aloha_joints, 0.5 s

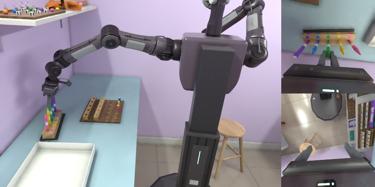R joints 144 2 -133 118 -32 33 -158, 375 -4 243, 0 0 -100, 0 100 0, 110. L joints 57 121 -120 53 -35 36 145, -93 835 149, -4 20 -98, -98 -20 0, 14. Torso joints 770. Base. Camera -1087 207 730, 90 11 -42, 14 -99 5
[1.002, 2.104, -2.093, 0.933, -0.619, 0.625, 2.534, 0.13, 2.521, 0.028, -2.313, 2.053, -0.558, 0.578, -2.753, 1.00, 0.770, 0.000, 0.000, 0.000]

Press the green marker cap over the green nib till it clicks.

[0.998, 2.089, -2.129, 0.935, -0.570, 0.631, 2.574, 0.27, 2.518, 0.027, -2.314, 2.053, -0.557, 0.575, -2.753, 1.00, 0.771, 0.000, 0.000, 0.000]
